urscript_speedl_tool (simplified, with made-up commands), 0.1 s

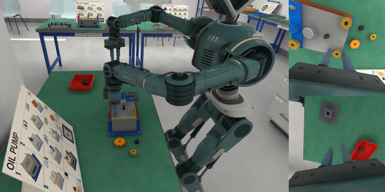R -155 434 1120, 0 100 0, -79 0 -61, 27. L -110 525 712, -1 100 0, 16 0 -99, 34. Base. Camera 638, 2 52 85, 100 -4 0

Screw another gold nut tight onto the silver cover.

right: speedl(in_tool([0.000, 0.000, 0.000, 0.00, 0.00, 0.00]), a=5)
right: rq_move(193)
left: speedl(in_tool([0.000, 0.000, 0.000, -0.01, -0.01, -2.11]), a=5)
left: rq_move(175)
set_base([0.000, 0.000, 0.00])
